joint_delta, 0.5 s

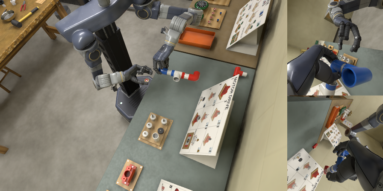R joints 93 10 -80 135 80 -85 -129, 378 -74 219, 87 45 -21, -48 87 -11, 63, tips 15 8 124, 24 86 125, 6 86 125, -10 40 66, -21 39 59. L joints 35 77 -61 105 97 -70 -42, 428 -8 263, 33 -25 -91, 22 96 -19, 25, tips 15 -24 124, 24 -64 126, 6 -64 125, -10 -43 56, -22 -42 51. Torso joints 557. Base. Camera 886 -389 1072, -45 22 -87, 68 72 -16

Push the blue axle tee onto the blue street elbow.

R443570583469554516504501t500500500i500500500m500500500r500500500l500500500 L507498494513491497479485t502468488i497520493m501514494r500501500l500500500 B500500500
